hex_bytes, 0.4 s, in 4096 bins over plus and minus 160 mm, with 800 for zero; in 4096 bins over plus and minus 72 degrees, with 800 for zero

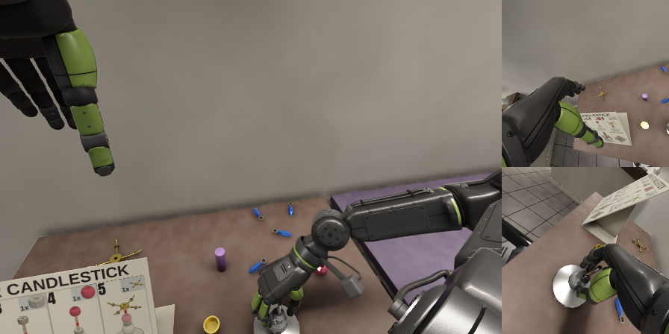R 58 546 233, 3 99 -13, -96 -1 -28, 36, tips 15 21 124, 24 73 126, 6 72 125, -10 41 59, -22 40 53. L -159 111 213, 0 100 0, 59 0 -81, 96, tips 15 12 123, 21 -106 124, 4 -106 125, -13 -107 122, -28 -104 102. Base. Camera 624, 0 58 82, 100 0 0

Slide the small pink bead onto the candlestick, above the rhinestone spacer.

8477FD5B58008008009B18008008008007F180180D7F68008027EF83B8067EE83C800800800800800800000800800800800800800800800800800800800800800800800800800
